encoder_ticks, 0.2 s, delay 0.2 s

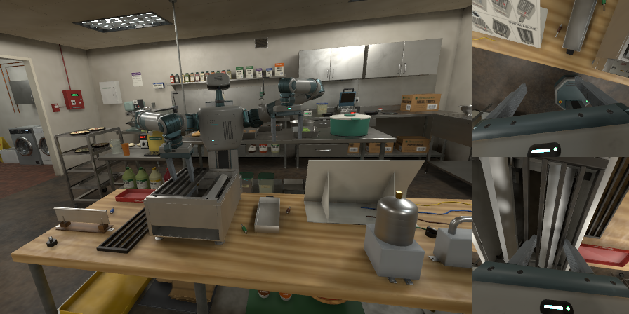R joints 101 24 -100 61 -68 99 -127, 706 -200 198, -24 7 -97, -28 -96 0, 70. L joints 129 52 -113 106 -65 92 -124, 548 319 310, 0 0 -100, 10 -99 0, 128. Torso joints 654. Base. Camera 1680 -41 553, -96 8 -27, 10 99 -6
3201,2326,911,2740,1280,3176,602,70,3521,2634,762,3254,1307,3100,636,128,654,0,0,2048

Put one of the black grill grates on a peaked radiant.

3198,2326,912,2740,1279,3175,602,60,3522,2636,762,3256,1307,3100,637,128,655,0,0,2048
